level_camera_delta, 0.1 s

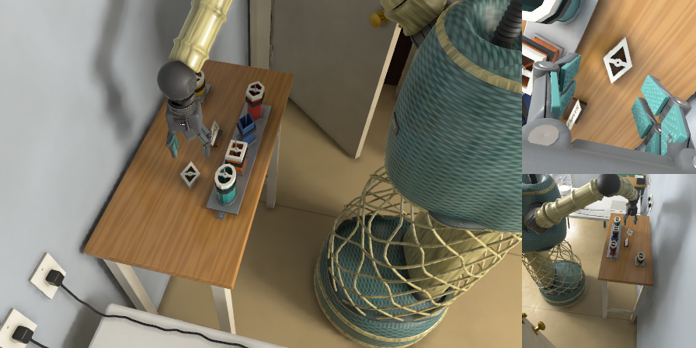R -177 845 717, 1 100 0, -100 1 -1, 74. Base. Camera 1811, 1 80 60, 100 -1 0

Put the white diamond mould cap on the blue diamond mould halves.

R485547497500496501500 B500500500
